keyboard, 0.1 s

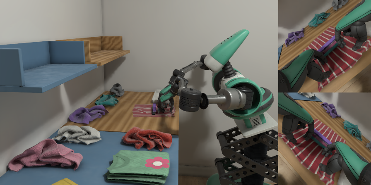R 181 488 1684, 10 98 -15, -99 7 -15, 30, tips 15 24 124, 24 69 125, 7 69 125, -10 41 66, -21 39 60. L 171 488 1562, 12 99 12, 95 -7 -31, 30, tips 15 -24 125, 24 -69 126, 6 -69 125, -10 -40 66, -22 -39 59. Base. Camera 511, 0 23 97, 100 0 0

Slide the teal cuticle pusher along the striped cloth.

R> d1 x1
